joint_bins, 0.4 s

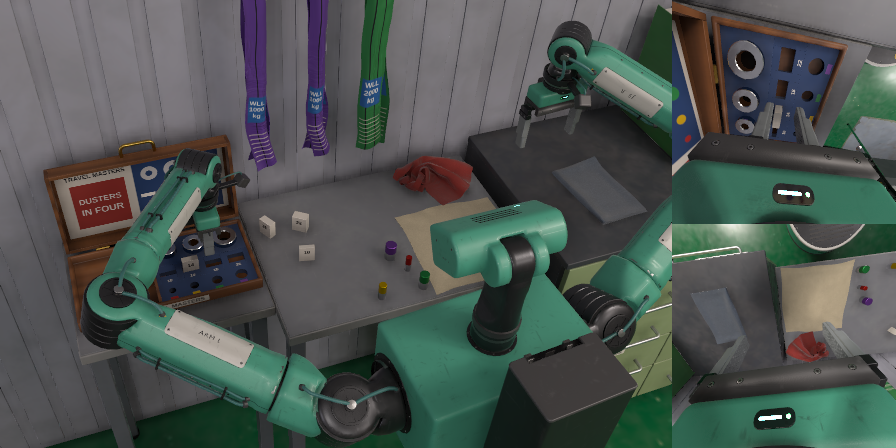R joints 152 60 -116 103 -54 111 -137, 442 -363 320, 0 0 -100, -1 100 0, 110. L joints 116 50 -111 93 106 -89 -54, 615 325 93, 0 1 -100, -100 6 0, 32. Torso joints 457. Base. Camera -528 555 1282, 65 -30 -70, -40 -92 3

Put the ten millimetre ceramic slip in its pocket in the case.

128 128 128 128 128 128 128 255 127 108 133 143 135 134 155 82 128 128 128 128
